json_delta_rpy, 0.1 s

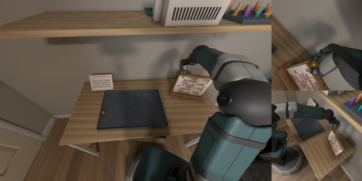R 682 125 1007, 10 -18 -98, 90 44 0, 30, tips 15 24 124, 21 69 125, 4 69 125. Base. Head 26 49. Camera 11 207 1437, 60 28 -75, 43 -90 0

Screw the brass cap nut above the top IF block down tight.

{"arm": {"position": {"x": -0.1, "y": 0.4, "z": 0.1}, "rotation": {"roll": -0.2, "pitch": 0.0, "yaw": 0.1}}}
